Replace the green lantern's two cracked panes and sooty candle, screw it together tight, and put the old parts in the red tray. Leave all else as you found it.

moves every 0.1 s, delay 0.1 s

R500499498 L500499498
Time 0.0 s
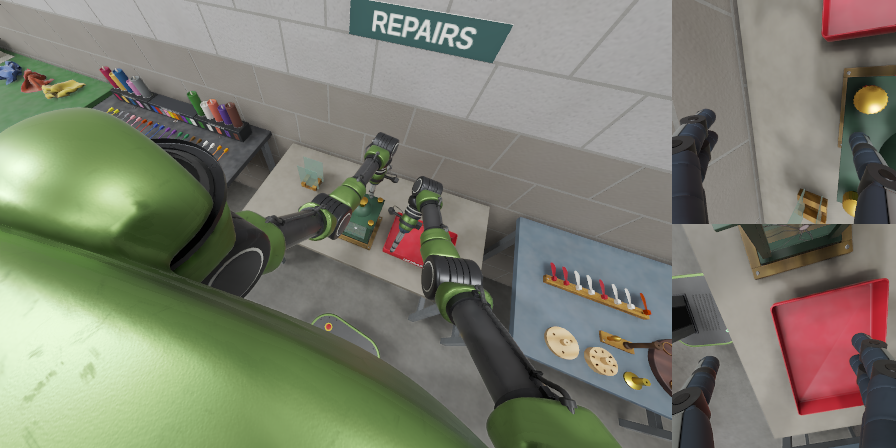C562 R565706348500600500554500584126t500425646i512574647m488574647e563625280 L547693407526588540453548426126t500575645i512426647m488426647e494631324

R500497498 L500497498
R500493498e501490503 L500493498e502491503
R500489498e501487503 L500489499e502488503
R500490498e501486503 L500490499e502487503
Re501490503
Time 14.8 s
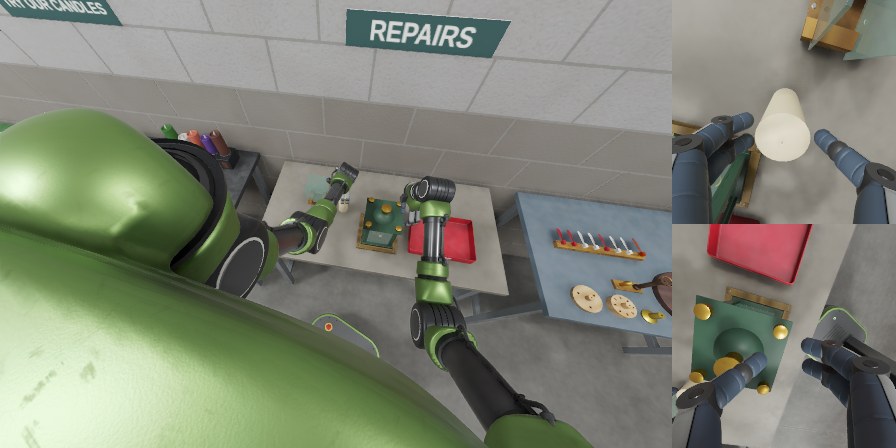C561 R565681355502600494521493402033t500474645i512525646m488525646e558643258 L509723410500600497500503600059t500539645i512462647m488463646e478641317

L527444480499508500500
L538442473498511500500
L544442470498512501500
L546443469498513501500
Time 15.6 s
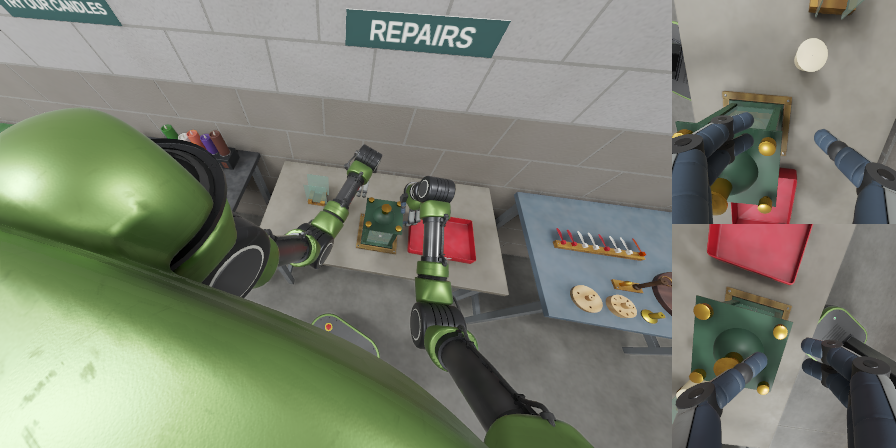C561 R565681355502600494521493402033t500474645i512525646m488525646e558643258 L529692398498600495520505598059t500539645i512462647m488462646e482645309

L524471483498507500500
L514482490
hold
hold
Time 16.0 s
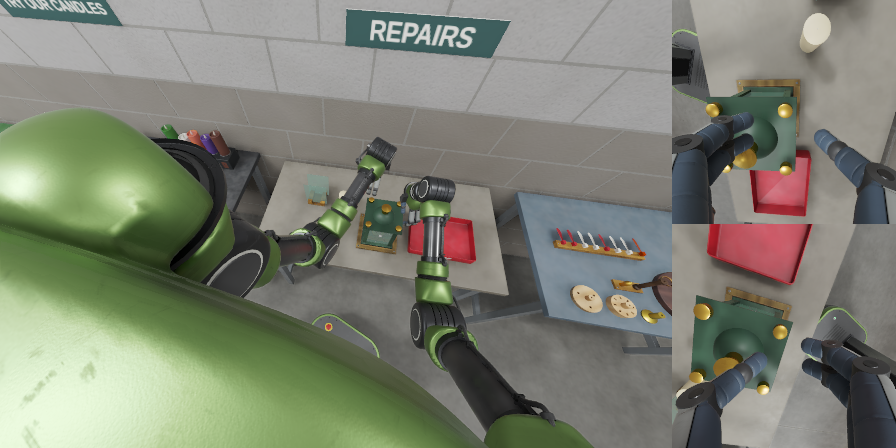C561 R564681355502600494521493402033t500474645i512525646m488525646e558643258 L538682392498600494528507596059t500539645i512462647m488462646e486643309

hold
hold
R499516499500503500500 L500516498500503500500t500495500i500505500m500505500
R498532499500507500500 L501532498500507500500t500488500i500512500m500512500
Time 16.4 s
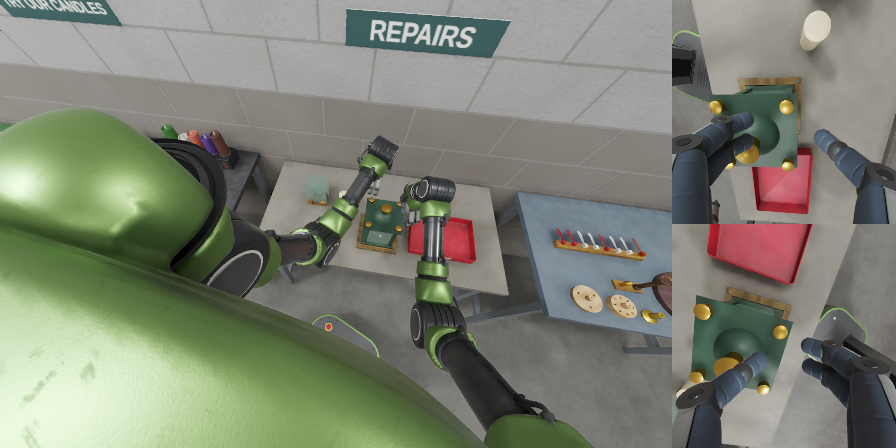C561 R565681355502600494521493402033t500474645i512525646m488525646e558643258 L538681392498600493529507596059t500539645i512462647m488462646e486643309

R498545499500510500500 L501545497500510500500t500488500i500512500
R498547500500510500500 L501546498500510500500t500497500i500502500m500502500
R499542500500507500500 L500541498501508499500t500492499i500506499m500506499
R499536499 L500535498t500499500i500502500m500501500
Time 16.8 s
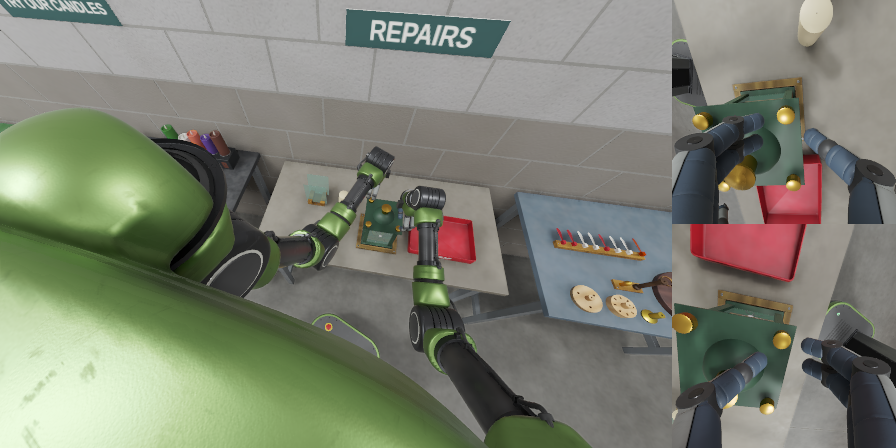C561 R564693356501600493512493401033t500474645i512525646m488525646e557644256 L539693392497600493537508593041t500529645i512471647m488471646e485644308

R500529499 L499529498t500492498i500507499m500506499
R500524498501501500500 L500524498t500500501i500501501m500501501
R500516499 L500517498500500500500t500496499i500503499m500503499
L500509499t500503501i500499500m500500501
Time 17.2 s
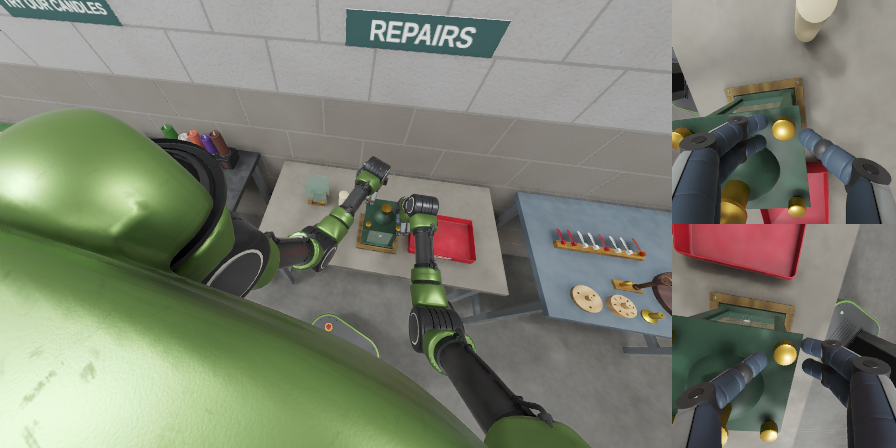C561 R564703356501600493510493401033t500474645i512525646m488525646e557644256 L539702391497600494540507591031t500524645i512476647m488475646e484645307

L500503499i500499500
Lm500499501
R500500498
hold
Rt500503500i500496500m500496500 Lt500496500i500504500m500505500
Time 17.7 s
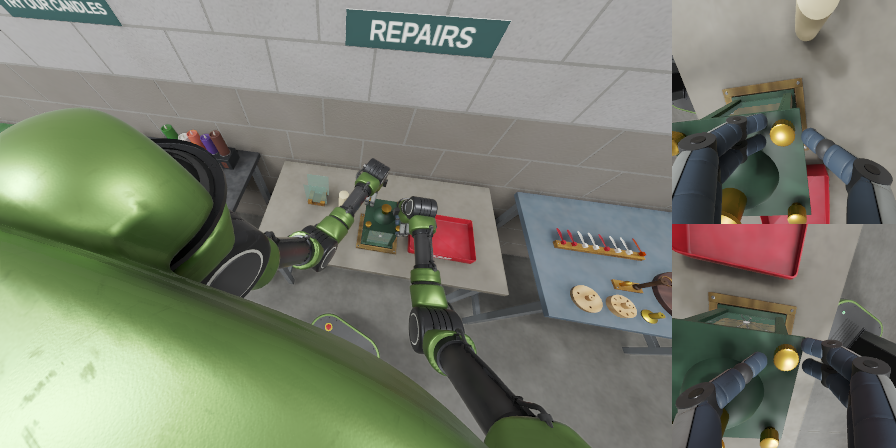C561 R564704356501600493510493401033t500474645i512525646m488525646e557645255 L539704391497600494540507591034t500526645i512475646m488475647e484645307

R500500498t500511500i500489500m500489500 L499500499t500489500i500512500m500512500
R501501498i500489500m500489500 L499501499t500488500
R501501498500499500500t500503499i500497499m500497499 L499501499500499500500t500493498i500506498m500506498
Rt500512495i500491497m500491497 Lt500484493i500512495m500513495
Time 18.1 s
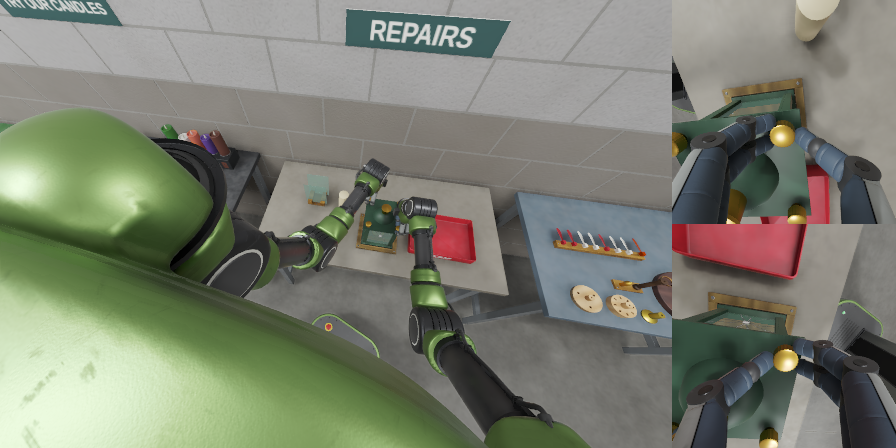C561 R564704356501600494510493401017t500482645i512516647m488517647e557645255 L539704392497600494540507591017t500518646i512484647m488484647e484645307

R500500498500497500500t500522489i500484493m500483493 L499500499500497500500t500474486i500520491m500521490
R500500498500495500500t500528485i500479491m500478491 L500499499500495500500t500472484i500522490m500523489
R500499498500491500500 L499499498500491500500t500473485
R500499498500485500500i500480491m500479491 L499498498501486500500t500474486
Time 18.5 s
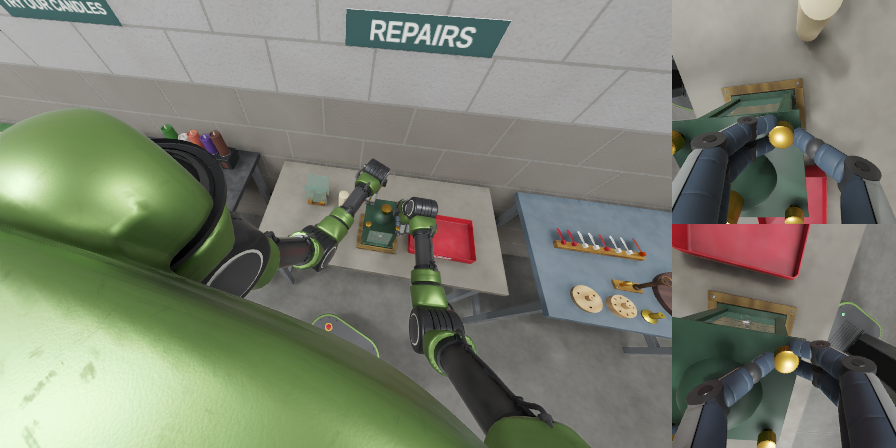C562 R564705355501600493513493401013t500484644i512514645m488515645e557645255 L539705391498600493537507593013t500515643i512485645m488485646e484645307

R499499497500474500500 L499498498501478500500
R499499497500462500500 L499498498500470500500
R499499497500447500500 L498498498500455500500
R499499497500435500500 L498498498500441500500
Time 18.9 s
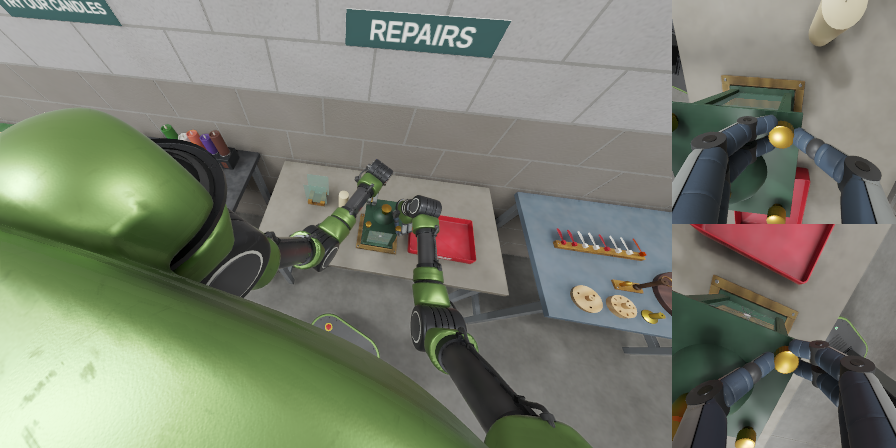C562 R564705355503600493539493408012t500484643i512513645m488515645e558644256 L538705391499600493515507599013t500515643i512485645m488485646e485644307

R499499496500427500500 L498498498500430501500
R500498496501423501500 L499498498501424501500
R500498496501421502500 L499498498501422501500
R501498496500420502500 L500498497501421501500
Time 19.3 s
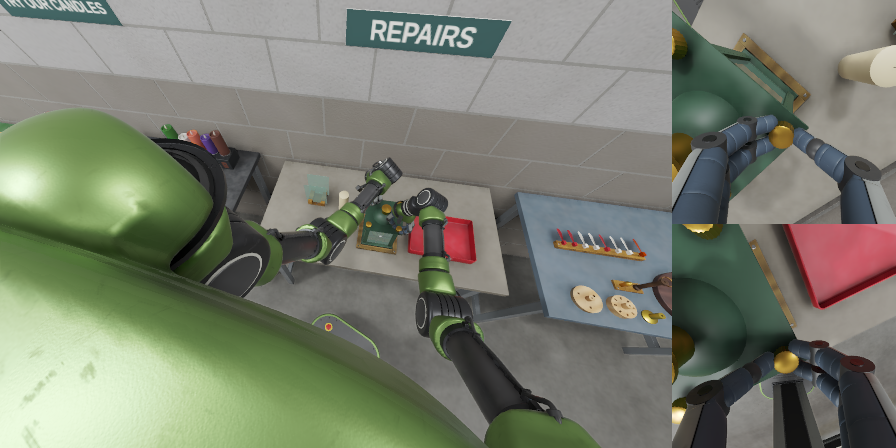C562 R564705355508600498594492467012t500484643i512513645m488515645e562638265 L538705391505600493439508579013t500515643i512485645m488485646e493639312

R501498496500420501500 L500498497501421501500
R501498496500420501500 L500498497500421502500
R501498496499421501500 L500498498500421502500
R502498497499421501500 L501498498500421501500
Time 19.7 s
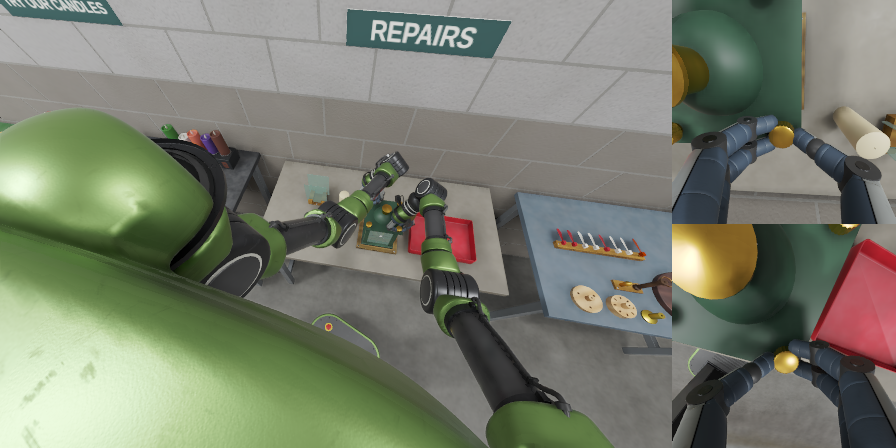C561 R564705355508600504592491538012t500484643i512513645m488515645e563631274 L538705391508600499402508519013t500515643i512485645m488486646e498633319

R502498497499421501500 L501498498500421501500
R503498497499420500500 L502498498500421500500
R503498497499420500500 L502498498499421500500
R503498498499420499500 L502498498499421500500
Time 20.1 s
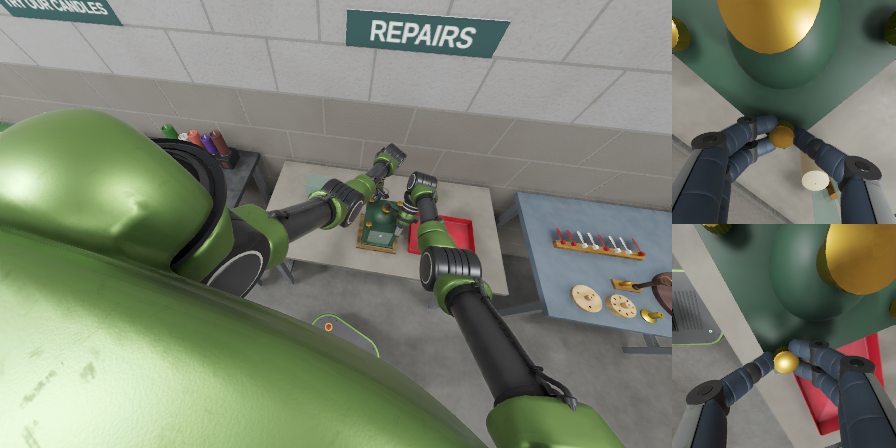C561 R564705355502600508536491593012t500484643i512513645m488515645e561621285 L538705391506600505419508442012t500515644i512485645m488486645e502622330

R503498499499420499500 L502498499499421499500
R503499499499420499500 L503498499499420499500
R502499499499421499500 L503498499500420499500
R502499499500421498500 L503498500500420498500
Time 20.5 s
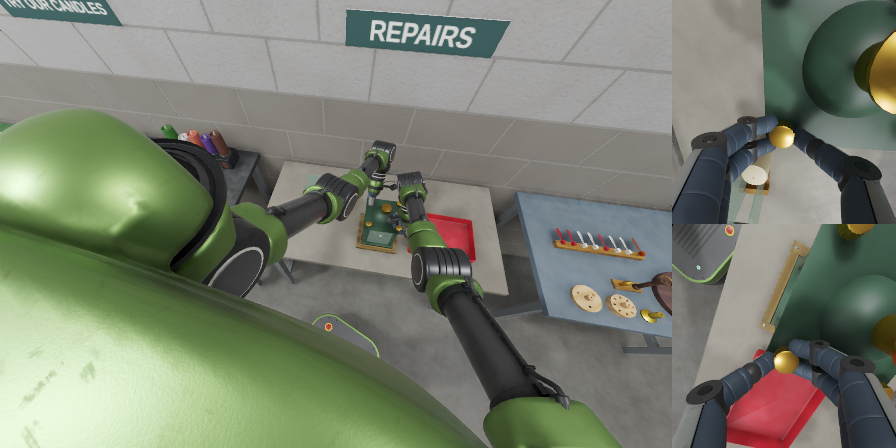C561 R564705355495600507456491589012t500485643i512513645m488515645e556621285 L538705391500600508487508401012t500515644i512486645m488486645e499621334

R502499500500421498500 L502498500500421498500
R501499500501420498500 L502498501500421498500
R501498501501420498500 L502498501500420498500
R500498501501420498500 L502498502501420498500
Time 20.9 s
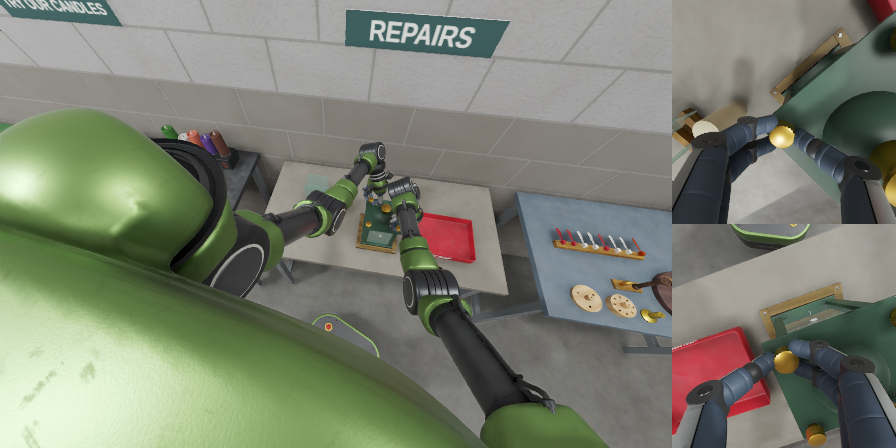C561 R564705355491600502405491529012t500485643i512513645m488515645e553631275 L538705391493600506563509423012t500516644i512486645m488486645e491630327

R500498501501420498500 L501498502501420498500
R499499500501420498500 L500498502502420498500
R498498500501420499500 L500498502502420498500
R498498500502422499500 L500498502502422498500
